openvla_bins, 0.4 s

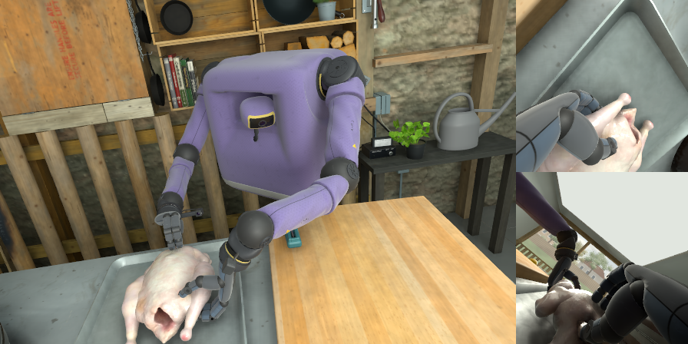R -196 175 821, 23 80 -55, -1 -57 -82, 28, tips 18 2 106, 26 46 105, 7 46 105. L -137 256 691, -94 32 11, -34 -86 -38, 41, tips 19 -21 105, 26 -77 107, 7 -77 107. Camera 1448, -11 -91 -39

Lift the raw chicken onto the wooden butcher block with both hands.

125 95 114 128 128 128 36 128 129 127 128 129 129 128 128 128 125 96 115 128 128 128 65 127 130 129 128 128 127 128 129 127
